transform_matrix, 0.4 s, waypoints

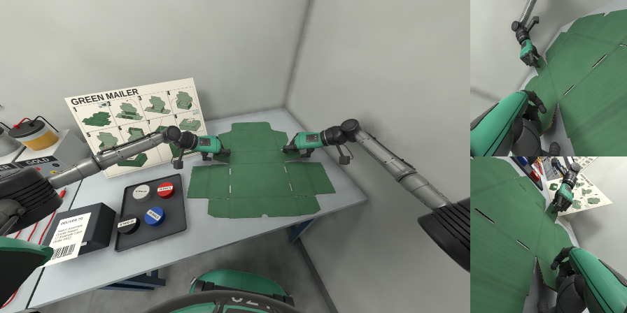R 611 -167 10, 24 17 -96, 1 98 18, 35, tips 15 12 112, 15 82 113, 6 43 75, -10 40 66, -21 39 60. L 551 151 12, 29 -14 -95, -21 96 -20, 35, tips 15 -12 112, 15 -81 112, 6 -43 75, -10 -40 66, -21 -39 60. Base. Head 8 42. Camera 129 12 510, 66 10 -75, 14 -99 -2
right matrix: -0.970 0.014 0.242 0.611 0.056 0.984 0.169 -0.167 -0.236 0.178 -0.955 0.010; gripper: 0.035; thumb: 0.015 0.012 0.112; index: 0.015 0.082 0.113; middle: 0.006 0.043 0.075; ring: -0.010 0.040 0.066; little: -0.021 0.039 0.060
left matrix: -0.936 -0.206 0.285 0.551 -0.252 0.958 -0.138 0.151 -0.245 -0.201 -0.949 0.012; gripper: 0.035; thumb: 0.015 -0.012 0.112; index: 0.015 -0.081 0.112; middle: 0.006 -0.043 0.075; ring: -0.010 -0.040 0.066; little: -0.021 -0.039 0.060
base: 0.000 0.000 0.000
head: 0.140 0.734

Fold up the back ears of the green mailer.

right matrix: -0.970 0.014 0.241 0.609 0.056 0.984 0.169 -0.134 -0.235 0.178 -0.956 0.019; thumb: 0.016 0.012 0.112
left matrix: -0.936 -0.206 0.285 0.556 -0.252 0.958 -0.138 0.122 -0.244 -0.201 -0.949 0.022
